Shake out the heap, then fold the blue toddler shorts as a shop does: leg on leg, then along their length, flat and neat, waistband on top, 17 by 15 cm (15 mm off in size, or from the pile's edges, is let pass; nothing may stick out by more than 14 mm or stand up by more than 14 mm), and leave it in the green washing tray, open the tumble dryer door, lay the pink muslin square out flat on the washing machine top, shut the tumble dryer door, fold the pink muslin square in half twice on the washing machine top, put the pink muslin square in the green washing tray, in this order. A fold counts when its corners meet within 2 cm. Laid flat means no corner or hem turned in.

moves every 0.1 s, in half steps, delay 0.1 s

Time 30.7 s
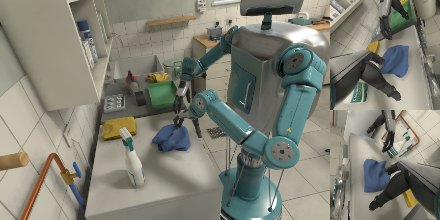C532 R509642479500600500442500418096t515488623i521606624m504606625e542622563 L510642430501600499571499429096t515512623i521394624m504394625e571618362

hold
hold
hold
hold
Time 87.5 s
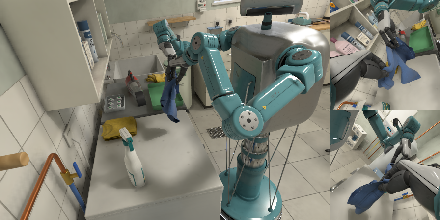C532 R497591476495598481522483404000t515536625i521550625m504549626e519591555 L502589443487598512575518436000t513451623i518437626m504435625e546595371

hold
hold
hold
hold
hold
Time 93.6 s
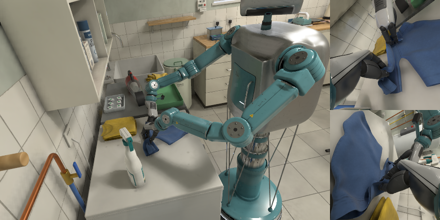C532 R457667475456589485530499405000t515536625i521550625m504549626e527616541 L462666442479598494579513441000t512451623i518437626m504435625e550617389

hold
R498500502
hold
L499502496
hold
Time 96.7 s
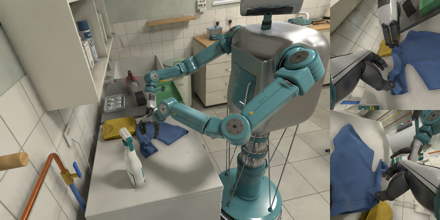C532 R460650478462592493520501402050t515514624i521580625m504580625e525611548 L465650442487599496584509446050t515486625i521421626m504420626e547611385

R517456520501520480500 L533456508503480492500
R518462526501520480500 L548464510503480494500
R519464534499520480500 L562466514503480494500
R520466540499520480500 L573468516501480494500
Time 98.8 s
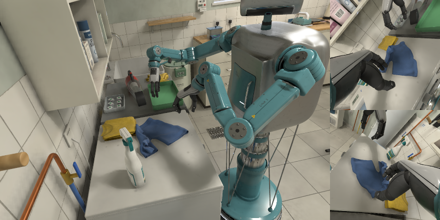C532 R474630503500600501482501402049t515515624i521579625m504579625e529603566 L510631453500600500598500482047t515484625i521422626m504421626e550617386

R473536494500504500500t500506499i500495499 L497538525500498500500t500491498i500506499m500504499
R465546493500504500500t500498500i499500500 L496550529t500499500i500501500m500501500
R460552491498506500500i500501500 L496556533500496500500t500502500i499500500m500501500
R460558491498506500500 L496562533i500498500
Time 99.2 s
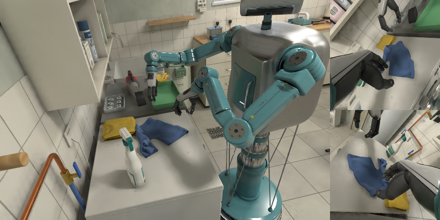C532 R467638502500600501479501402041t515519624i521575625m504576625e527606561 L510639458501600499599499484040t515479624i521425625m504424625e552621390

R465562493500506500500 L496562533500496502500e511518519
R471564494500506502500 L498566527
R477566495500506502500 L498568518
R483570496 L500568512502498500500
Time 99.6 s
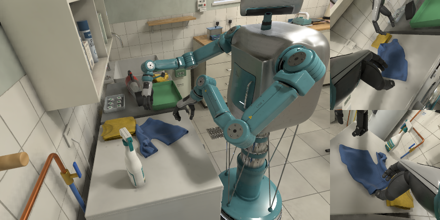C532 R460652500500600500475500403044t515517624i521576625m504576625e526609555 L509653464500600499599500486044t515483624i521424625m504424625e555625394

R490570497 L499566510
R494566499 L499562508
R496560501 L499556506
R496546501 L500542502
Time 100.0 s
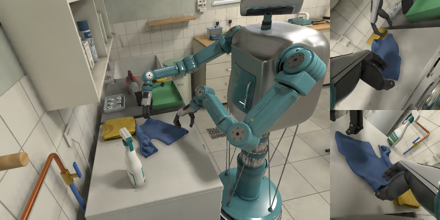C532 R458666500500600500474500403044t515517624i521576625m504576625e527613549 L509666467500600500599500487044t515483624i521424625m504424625e559629395

R498534500 L500530500
R500518500 L500516500
R500508500500502500500 L500508500e496498499
hold
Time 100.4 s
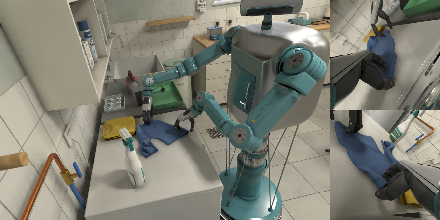C532 R458672500500600500474500403044t515517624i521576625m504576625e527614547 L509672467500600500599500487044t515483624i521424625m504424625e560630395

hold
hold
hold
R500502500 L500502500
R500504500 L500506500
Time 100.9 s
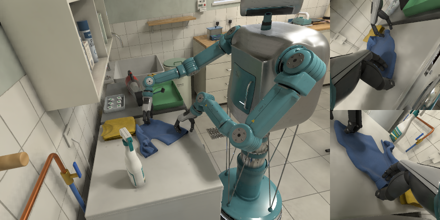C532 R458672500500600500473500404044t515517624i521576625m504576625e527614548 L509672467500600500599500487044t515483624i521424625m504424625e560630395

R500506500 L500508500
R500506498 L500506500
R500506498 L500506500
R500506500 L500506500
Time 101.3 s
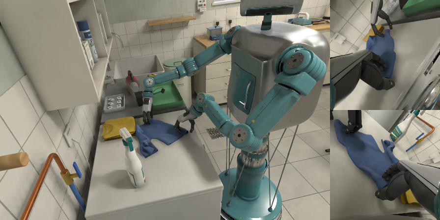C532 R458673499500600500473500404044t515517624i521576625m504576625e527614547 L509673467500600500599500487044t515483624i521424625m504424625e561630395

R500506502 L500506500
L500508500
R500506500 Lm500499500
hold
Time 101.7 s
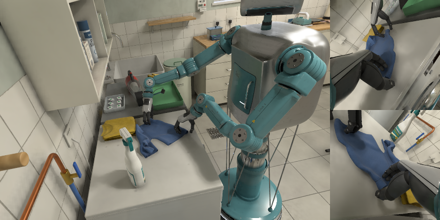C532 R458674499500600500473500404044t515517624i521576625m504576625e527614547 L509674467499600500599501487043t515483624i521424625m504425625e561630395

Rm500501501 Li500499501
Ri500500501
hold
Rm500502501
Lm500499501
Ri500501500
Rt500501501i500498500m500500501 Lt500499500i500501500
Rt500505500i500493499m500496500 Lt500495500i500506500m500505500
Rt500505500m500495500
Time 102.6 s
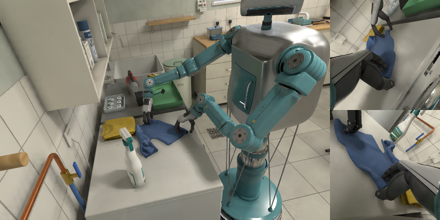C532 R458674499499600499473499404041t515518625i521574626m504575625e527614547 L509674467499600500599501487042t515482624i521425626m504425625e561631395

Rt500505500i500494500m500495500 Lt500495500i500506500m500505500
Rt500504500i500496500m500496500 Lt500496500i500506500m500505500
Rt500504500i500496500m500496500 Lt500496500i500506500m500505500
Rt500504500i500494500m500496500 Lt500496500i500506500m500505500
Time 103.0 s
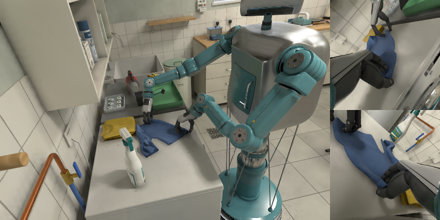C532 R458674499500600499473499404030t515524624i521568625m504569625e527614547 L508674467499600501599501487030t515476625i521431626m504431625e561631395

Rt500504500m500496501 Lt500495500i500507500m500505500
R501506504t500504500i500495500m500496501 L504506499t500495500i500507500m500505500
R501508504t500505500i500494500m500496501 Lt500495500i500508499m500505500
Rt500505500i500494500m500495500 Lt500495500i500509499m500505500
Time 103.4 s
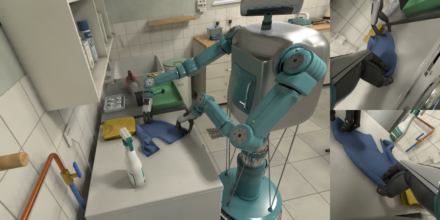C532 R458674499500600499473499404020t516528625i521563626m504564625e527614546 L509674467499600501599501487019t515471625i521436626m504437625e561631395

Rt499505500i500493500m500495500 L502508498t500495500i500508499m500505500
R501506504t499505500i500493499m500495500 Lt500495500i500502499m500505500
Rt499505500i500492499m500495500 Lt500495500m500505500
Rt500505500i500493499m500495500 Lt500495500m500505500
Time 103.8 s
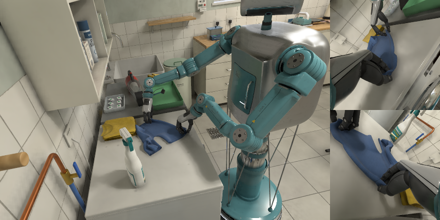C532 R458674499500600499473499404008t515534625i522556626m504558625e527614546 L509674467499600501599501487010t515466625i521440625m504442626e561631395

Rt500505500i499494500m500495500 Lt500495500m500506500
R501508506t500506499i499494499m500495500 Lt500494499m500500499
Rt500506499i499493498m500495500 Lt500494499i500499500
Rt500507499m500495500 Lt500495500m500499499
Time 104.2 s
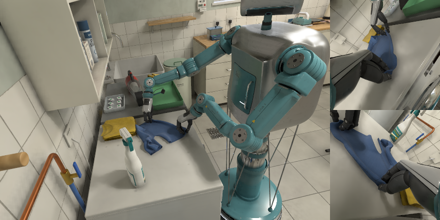C532 R458674499500600499474499404001t515537625i521552626m504553625e527615547 L509674467500600500599501487003t515459624i521440625m504443625e561631395

Rt500502499i500498499m500495500 Lt500496500
R501506506t500505499i500496499m500499500 Lt500496500i500499500m500499500
Rt502518494i499488495m500495497 L500508498t500496500
R499508504t503529488i498480491m501492495
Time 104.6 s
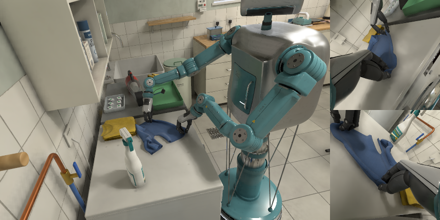C532 R458674499500600500473499404000t515537625i522552626m504550625e527615547 L509674467500600500599500487001t515456625i521439625m504441625e561631395

Rt504535483i497476488m501490494 Lt501488495i499508498m500505499
Lt503475488i499517494m500511496
Lt504468483i499522491m500513495
hold
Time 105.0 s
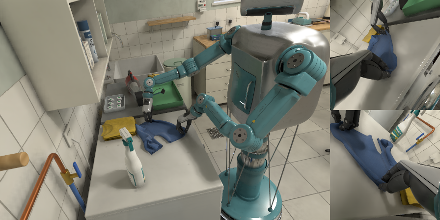C532 R458674499500600500473500404000t515539625i521551626m506549625e527614547 L509674467500600500599501487000t515455624i522440625m504444625e561631395

hold
Li496519492
hold
hold
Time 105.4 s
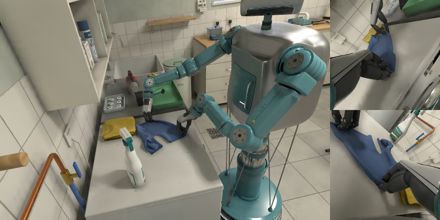C532 R458674499500600500473500404000t515539625i521551626m506549625e527614547 L509674467500600500599500487000t514454624i522441625m503444625e561631395

Li498519492
L502508498
hold
R501506504
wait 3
L502506498
hold
L502508498
R500508502
hold
hold
R501496504500502500500 L499496494498502498500
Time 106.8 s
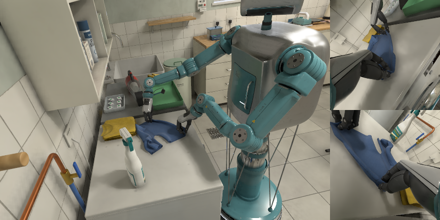C532 R458674499500600500473500404000t515539625i521551626m506549625e527614547 L509674467499600500599501487000t514454624i524442625m503444625e561631395

R505482503500504500500 L499482490498506498500
R508464503500508500500 L496464486500510500500
R512448502502510500500 L498448482500512500500
R519434504502512500500 L497434478500514498500
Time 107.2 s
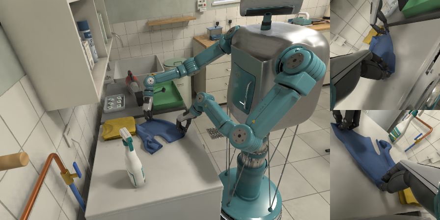C532 R459669500500600500469500405000t515539625i521551626m506549625e529615552 L508669465500600500598500482000t514454624i524442625m503444625e559628391

R523426503500514500500 L495424475500514498500
R525424503500514498500 L495422475500516500500e475460467
R527422502500514498500 L497422474498516500500
R529422502500512500500 L496422472498514498500
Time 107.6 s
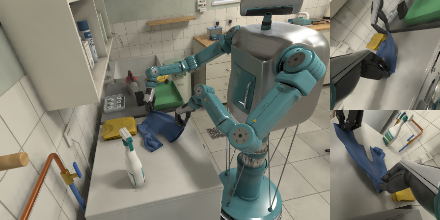C532 R464653500500600501460501408000t515539625i521551626m506549625e531612561 L507653460500600500596500471000t514454624i524442625m503444625e555621384

R529422502500512500500 L497424474500514498500
R529422502496512501500 L497422474502514502500
R530424500494514503500 L498422474503514504500
R534426499493514505500 L500424474503514506500
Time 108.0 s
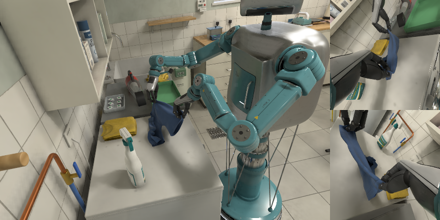C532 R470637500499600499452499412000t515539625i521551626m506549625e533608567 L507637454499600500592501461000t514454624i524442625m503444625e552613379

R536426499491514505500 L501426476503514508500
R536426499491512505500 L501426476505514507500
R538426497491512505500 L501426476505514507500
R540428495491512505500 L501428476505514507500e496460470
